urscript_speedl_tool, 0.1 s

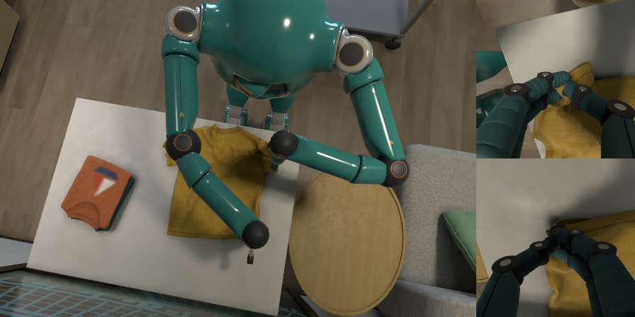R 40 1137 -12, 1 100 -1, -99 1 11, 0, tips 0 -5 146, 12 4 147, -12 3 147. L 130 1101 249, 7 99 10, -39 12 -91, 0, tips 0 15 142, 12 8 143, -12 2 144. Base. Camera 1179, -1 98 21, 100 1 0

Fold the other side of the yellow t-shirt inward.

speedl(in_tool([0.016, 0.031, -0.031, 0.20, -0.01, 0.06]), a=5) # right
rq_move(255) # right
set_thumb([0.000, 0.000, 0.000]) # right
set_index([0.000, 0.000, 0.000]) # right
set_middle([0.000, 0.000, 0.000]) # right
speedl(in_tool([-0.086, 0.022, -0.052, -0.04, 0.09, -0.13]), a=5) # left
rq_move(255) # left
set_thumb([0.000, 0.000, 0.000]) # left
set_index([0.000, 0.000, 0.000]) # left
set_middle([0.000, 0.000, 0.000]) # left
set_base([0.000, 0.000, 0.00])
